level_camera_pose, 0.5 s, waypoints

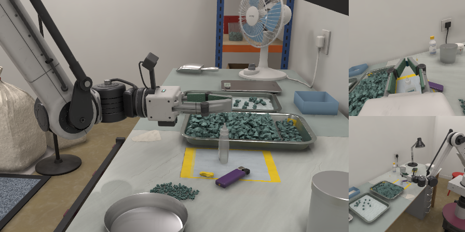R 103 192 646, 98 -4 -22, -21 6 -97, 7. Base. Camera 1074, 0 32 95, 100 1 0
R526548411598496478479506403007 B500500500

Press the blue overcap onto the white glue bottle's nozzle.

R524554414598492481482504402000
